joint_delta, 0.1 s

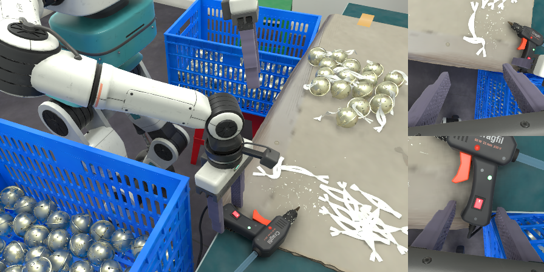R joints 96 41 -118 79 -84 63 -137, 557 -292 19, 9 -1 -100, -12 -99 0, 64. L joints 110 6 -99 84 -84 72 -80, 507 -77 221, 29 -17 -94, 31 -91 27, 86. Torso joints 308. Camera 716 -692 655, -34 63 -69, 88 47 0

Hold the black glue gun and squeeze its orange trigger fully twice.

R512504504507503513500500 L500500500501500500500500
